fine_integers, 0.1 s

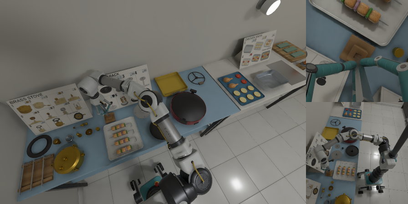R 688 51 124, 0 0 -100, 15 99 0, 7, tips 0 -7 198, 12 5 199, -8 4 199. Base. Camera 144 -38 929, 46 -27 -85, -50 -86 0
68819,5146,12373,-2309,-31293,13,681,0,-699,19843,1214,546,19912,-839,357,19930,0,0,0

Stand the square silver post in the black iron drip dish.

68793,5162,13158,-2311,-31296,4,0,0,-190,19658,238,157,19565,226,-91,19540,2,0,0
